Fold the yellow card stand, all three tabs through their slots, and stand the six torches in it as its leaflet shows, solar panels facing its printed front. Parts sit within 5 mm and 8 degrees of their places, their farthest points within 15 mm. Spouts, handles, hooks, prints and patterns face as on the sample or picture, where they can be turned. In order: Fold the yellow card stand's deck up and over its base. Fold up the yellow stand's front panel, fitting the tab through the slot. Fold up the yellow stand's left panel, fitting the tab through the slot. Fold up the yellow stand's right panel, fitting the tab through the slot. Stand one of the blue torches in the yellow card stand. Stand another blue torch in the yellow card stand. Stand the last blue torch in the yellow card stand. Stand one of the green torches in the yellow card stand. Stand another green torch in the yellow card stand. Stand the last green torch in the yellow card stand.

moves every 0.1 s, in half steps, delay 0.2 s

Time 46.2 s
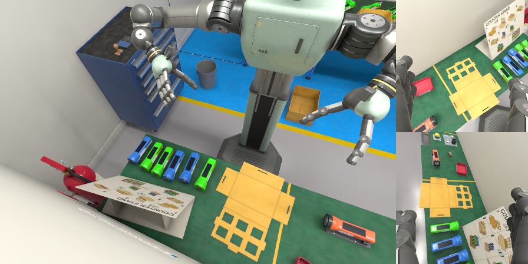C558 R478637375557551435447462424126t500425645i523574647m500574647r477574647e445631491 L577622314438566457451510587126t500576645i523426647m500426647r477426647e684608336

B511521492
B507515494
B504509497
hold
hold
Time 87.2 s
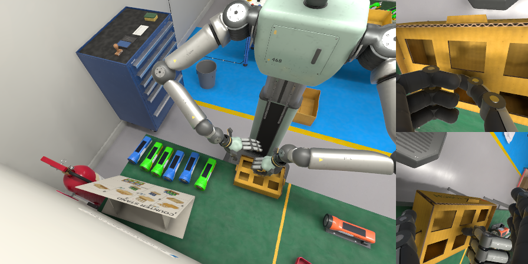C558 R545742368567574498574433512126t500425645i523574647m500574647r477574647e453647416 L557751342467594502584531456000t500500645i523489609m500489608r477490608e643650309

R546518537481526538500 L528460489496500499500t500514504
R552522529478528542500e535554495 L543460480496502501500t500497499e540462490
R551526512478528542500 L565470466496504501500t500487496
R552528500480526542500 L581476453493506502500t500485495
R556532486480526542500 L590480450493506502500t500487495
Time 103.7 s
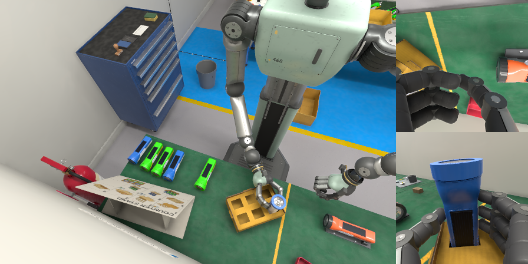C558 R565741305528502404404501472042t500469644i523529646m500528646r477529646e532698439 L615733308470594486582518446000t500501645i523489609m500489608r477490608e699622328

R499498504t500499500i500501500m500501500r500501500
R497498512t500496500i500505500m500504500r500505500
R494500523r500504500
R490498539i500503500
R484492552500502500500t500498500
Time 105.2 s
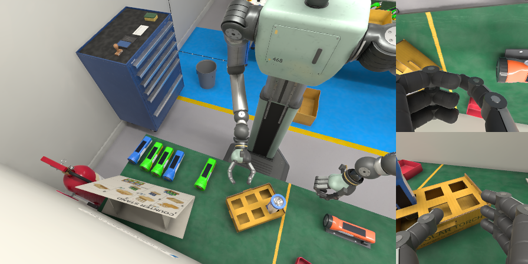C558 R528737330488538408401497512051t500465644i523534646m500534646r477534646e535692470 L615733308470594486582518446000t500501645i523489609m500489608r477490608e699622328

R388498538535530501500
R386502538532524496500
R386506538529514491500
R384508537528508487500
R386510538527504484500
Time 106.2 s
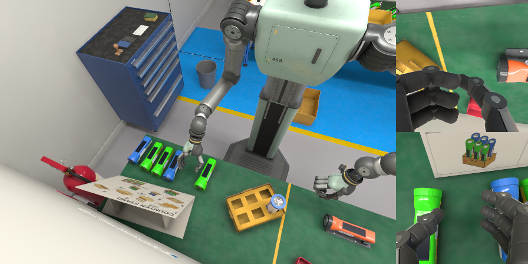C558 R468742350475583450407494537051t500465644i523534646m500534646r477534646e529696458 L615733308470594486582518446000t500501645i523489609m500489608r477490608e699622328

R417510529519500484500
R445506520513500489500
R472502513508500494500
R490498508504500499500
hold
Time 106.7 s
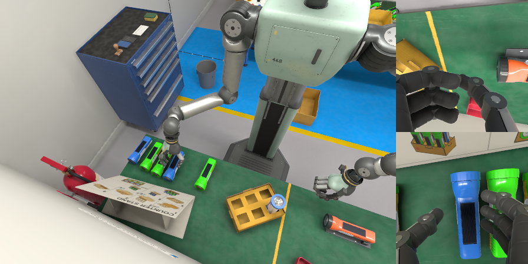C558 R447745357487593465407500537051t500465644i523534646m500534646r477534646e523697427 L615733308470594486582518446000t500501645i523489609m500489608r477490608e699622328

hold
R499500502
R498510501507500498500
R496522501514500493500
R494536500523502490500
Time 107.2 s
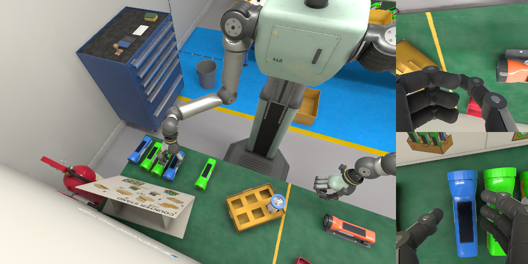C558 R446745358487594467407500537051t500465644i523534646m500534646r477534646e521697426 L615733308470594486582518446000t500501645i523489609m500489608r477490608e699622328

R496544499530502487500
R498544501528500489500
R498538501521500491500t500501500i500498500m500499500r500499500
R499528502516500496500t500505500i500495500m500495500r500495500
R499516502509500498500t500508500i500492500m500492500r500492500
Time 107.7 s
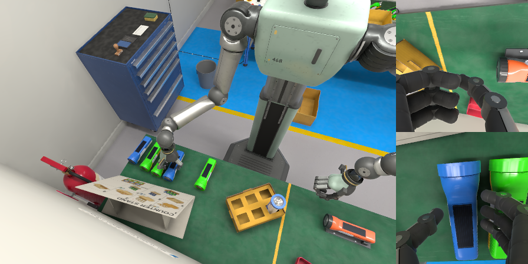C558 R446756358496599489407500537051t500465644i523534646m500534646r477534646e510695423 L615733308470594486582518446000t500501645i523489609m500489608r477490608e699622328

R499506502502500499500t500504500i500499500m500498500r500498500
Rt500506500i500497500m500498500r500498500
Rt500513497i500493499m500494499r500494499
Rt500521493i500488497m500489497r500489497
Rt500521493m500489497r500488497
R499498502t500522493i500487497m500487497r500487497
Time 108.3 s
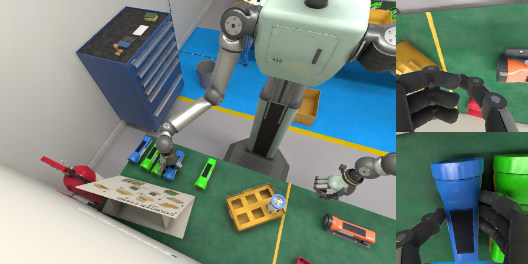C558 R446760358498600495407500537041t500471645i523529647m500529646r477529646e505693422 L615733308470594486582518446000t500501645i523489609m500489608r477490608e699622329

R499486502493500502500
R501470502484500506500
R503444505474500512500
R505420503465500513500e564514501
R522414496463500515500e576512496
R544420483466498518500
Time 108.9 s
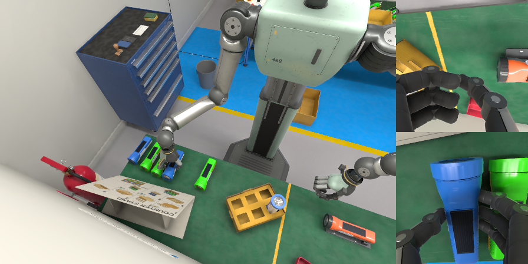C558 R446753357493599484407500537039t500471644i523528646m500528646r477528646e512695424 L615733308470594486582518446000t500501645i523489609m500489608r477490608e699622329

R570440465470498519500
R590454450471498521500
R594466451474498518500
R588472458477498517500
R580474457477498515500
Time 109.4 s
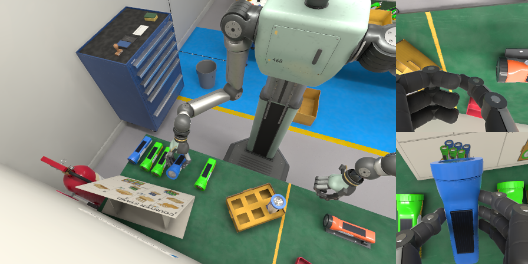C558 R460734349477586455407495537039t500471644i523528646m500528646r477528646e529698439 L615733308470594486582518446000t500501645i523489609m500489608r477490608e699622328

R582478458477496515500
R580476457479498515500
R588476458477496515500
R598474452472490513500
R603478447467484508500
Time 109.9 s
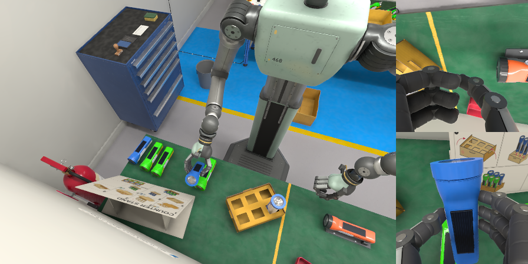C558 R483726337467571438408489536039t500471644i523528646m500528646r477528646e512694462 L615733308470594486582518446000t500501645i523489609m500489608r477490608e699622328

R606484444464476503500
R607492442463468498500e499502496
R602498443462460494500e476498489
R603504441461456492500e471500478
R605504439459454489500
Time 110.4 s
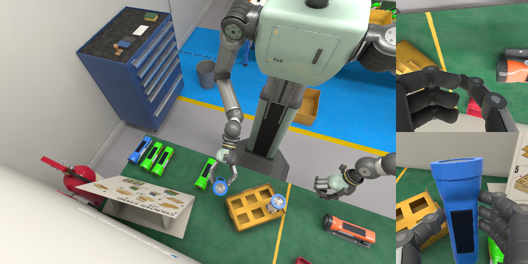C558 R511721321477547415403492522039t500471644i523528646m500528646r477528646e515695459 L615733308470594486582518446000t500501645i523489609m500489608r477490608e699622328

R603504441461454490500
R598502444463456492500
R581502453469464494500
R551502470481476495500
R525500486491486495500
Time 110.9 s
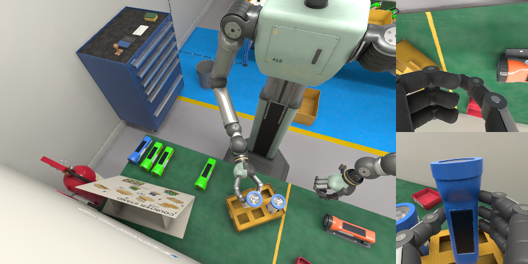C558 R540721304517513402401500483039t500471644i523528646m500528646r477528646e511696447 L615733308470594486582518446000t500501645i523489609m500489608r477490608e699622328

R509498496
hold
hold
R498500501
R498506501
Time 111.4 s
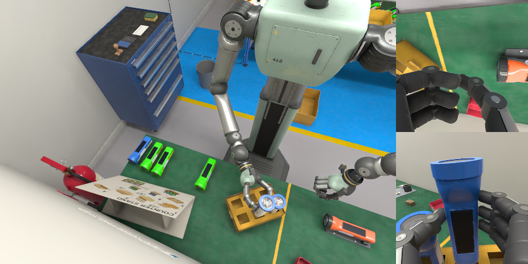C558 R548721299529503404404500471039t500471644i523528646m500528646r477528646e511696440 L615733308470594486582518446000t500501645i523489609m500489608r477490608e699622328

R499514504498502499500
R500528506
R500540506501504498500
R499548504
R499552502e506500477
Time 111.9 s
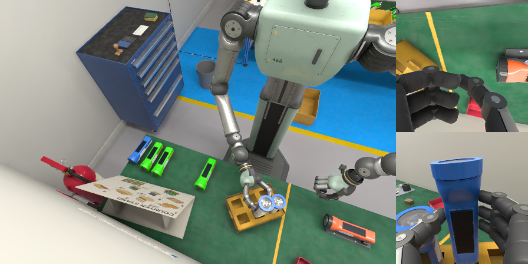C558 R548725299528502404404500472039t500471644i523528646m500528646r477528646e512697440 L615733308470594486582518446000t500501645i523489609m500489608r477490608e699622328

R499550502
R498544501
R499532504
R499516504
R499504502
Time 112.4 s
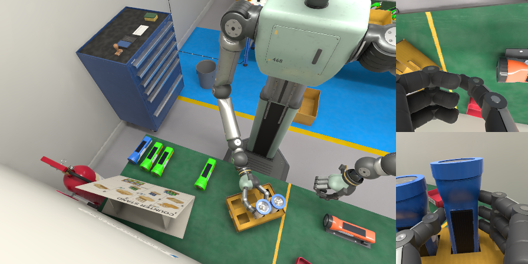C558 R548739299527503404404501474039t500471644i523528646m500528646r477528646e515697435 L615733308470594486582518446000t500501645i523489609m500489608r477490608e699622328

R499500502
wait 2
Rt500517495i500490498m500491498r500491498
R499496504t500506499i500497500m500497500r500497500
Rt500499500i500501500m500501500r500501500
hold
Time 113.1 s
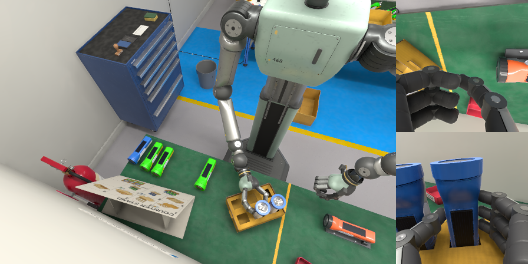C558 R548741299526503404404501474039t500471644i523528646m500528646r477528646e516697434 L615733308470594486582518446000t500501645i523489609m500489608r477490608e699622328

Ri500501500m500501500r500501500
Rt500499500r500501500
R497498512t500497500i500503500m500503500r500503500
R494498523t500496500i500505500m500504500r500504500
R489498541i500503500r500503500
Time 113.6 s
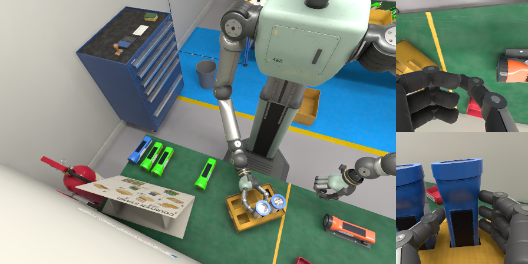C558 R548741299526503404404501474044t500469645i523530647m500530646r477530646e516697434 L615733308470594486582518446000t500501645i523489609m500489608r477490608e699622328

R484492552
R474488559502500501500t500498500r500501500
R463484560504502499500
R434486559513506499500m500501500
R408490556519510499500
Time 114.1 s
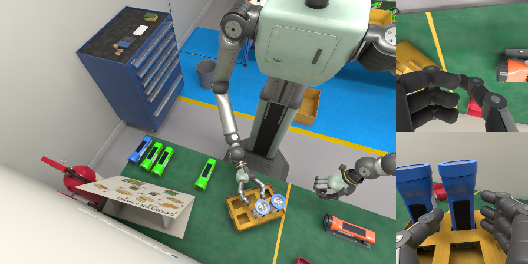C558 R545740310526504404404501474051t500465645i523534647m500533646r477533646e512696445 L615733308470594486582518446000t500501645i523489609m500489608r477490608e699622328

R394494554523514498500e446470562
R388494555526514497500
R390494553523512498500
R392494554523512498500
R390492553525514499500
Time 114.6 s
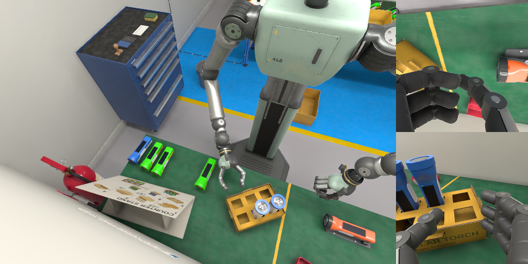C558 R524738324518519404402506482052t500464645i523534647m500534646r477534646e499689463 L615733308470594486582518446000t500501645i523489609m500489608r477490608e699622328

R388492553525514499500e440450538
R390494553525514499500e440446531
R388494555525514499500e441442528
R390496553525514499500e445442520
R388498553525514499500e444442514
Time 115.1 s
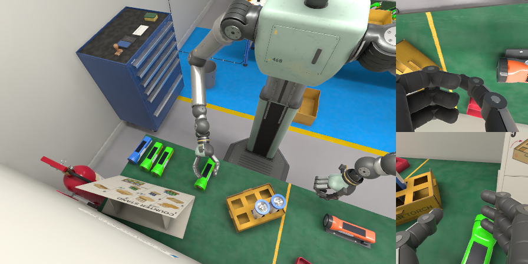C558 R490737339507543410401511498052t500464645i523534647m500534646r477534646e483676475 L615733308470594486582518446000t500501645i523489609m500489608r477490608e699622328

R390502553525514499500e448442509
R390502553525512499500
R391504551525512499500
R391508551525514499500
R388508553525514499500
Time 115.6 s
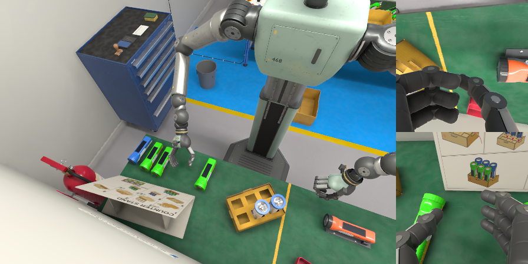C558 R460738354497563423401511513052t500464645i523534647m500534646r477534646e469660479 L615733308470594486582518446000t500501645i523489609m500489608r477490608e699622328

R390508553525514499500
R395508552525512499500e469470475
R395508550525512499500e472478467
R393508552527514499500e476490460
R393508552527514499500
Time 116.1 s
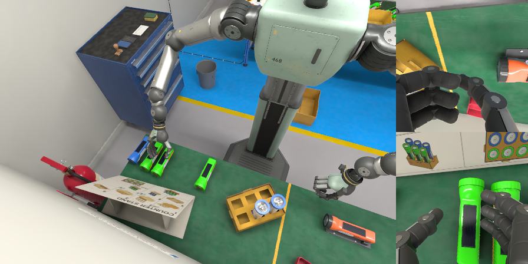C558 R430741368490580440404509527052t500464645i523534647m500534646r477534646e460650475 L615733308470594486582518446000t500501645i523489609m500489608r477490608e699622328

R398508549525512499500
R405508545523512500500
R433504534516508500500
R461502523511506499500
R482500512
